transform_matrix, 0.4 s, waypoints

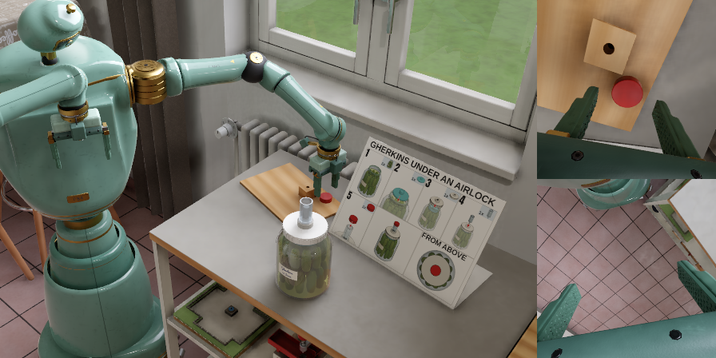R 283 34 323, 0 0 -100, 0 100 0, 110. L 263 717 55, 1 0 -100, -35 94 0, 62. Base. Camera 1674 23 1177, -77 28 -57, 34 94 0
right matrix: -1.000 0.000 -0.001 0.283 0.000 1.000 0.000 0.034 0.001 0.000 -1.000 0.323; gripper: 0.110
left matrix: -0.937 -0.349 0.010 0.263 -0.349 0.937 0.001 0.717 -0.010 -0.003 -1.000 0.055; gripper: 0.062
base: 0.000 0.000 0.000

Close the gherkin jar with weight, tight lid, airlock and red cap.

left matrix: -0.937 -0.349 0.010 0.264 -0.349 0.937 0.001 0.719 -0.010 -0.002 -1.000 0.023
